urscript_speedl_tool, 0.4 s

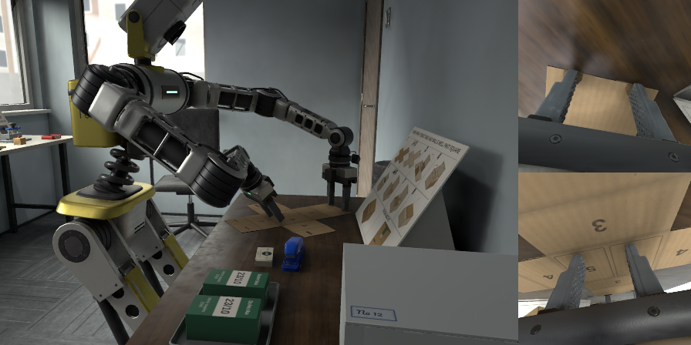R 44 346 1107, 51 81 29, -49 0 87, 44. L 246 346 1222, 0 100 0, 49 0 -87, 58. Base. Camera 363, 0 20 98, 100 0 0

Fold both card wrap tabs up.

speedl(in_tool([0.000, 0.000, 0.000, 0.00, 0.00, 0.00]), a=5) # right
rq_move(152) # right
speedl(in_tool([0.006, 0.000, -0.020, 0.00, 0.00, 0.00]), a=5) # left
rq_move(121) # left
set_base([0.000, 0.000, 0.000])
